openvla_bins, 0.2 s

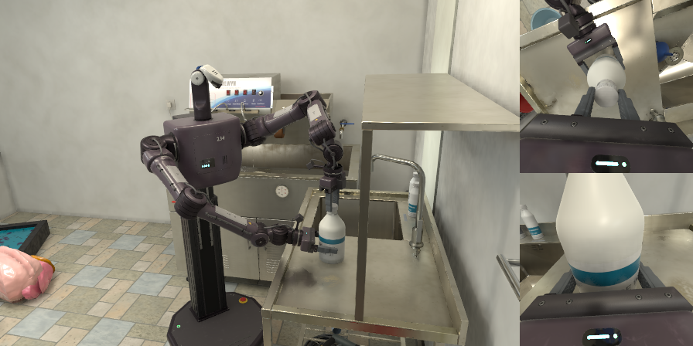R 275 266 1487, 99 16 -6, -11 34 -93, 89. L 262 120 1436, 5 94 33, 62 -29 73, 38. Camera 1656, -5 -94 -34

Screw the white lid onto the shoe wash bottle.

128 128 128 128 128 128 185 128 134 130 128 128 128 0
